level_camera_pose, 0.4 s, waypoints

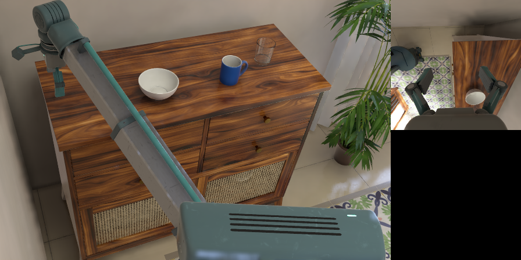R -327 859 1008, -9 100 3, -41 -6 91, 96. Base. Camera 1122, 6 71 70, 100 -9 0
R418715502491600503459494591096 B500500500

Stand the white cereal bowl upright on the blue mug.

R441720517479598505492494600090
